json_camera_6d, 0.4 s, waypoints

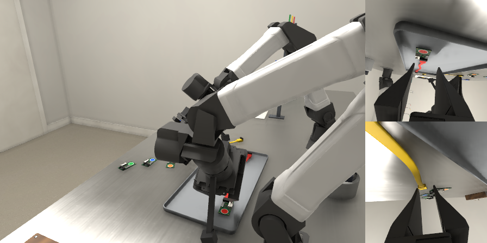R 10 95 818, -61 79 -2, 43 31 -85, 27. L 86 167 563, 30 41 86, -92 -13 38, 42. Camera 1193, -2 -94 -35
{"right": {"position": [0.010, 0.095, 0.818], "rotation": [0.665, 0.523, 0.533, 0.434, 0.311, -0.846], "gripper": 0.027}, "left": {"position": [0.086, 0.167, 0.563], "rotation": [-0.269, 0.901, -0.340, -0.915, -0.129, 0.382], "gripper": 0.042}}

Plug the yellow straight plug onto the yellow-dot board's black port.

{"right": {"position": [0.011, 0.098, 0.820], "rotation": [0.665, 0.523, 0.533, 0.434, 0.311, -0.846], "gripper": 0.027}, "left": {"position": [0.065, 0.104, 0.635], "rotation": [-0.271, 0.901, -0.339, -0.918, -0.136, 0.372], "gripper": 0.042}}
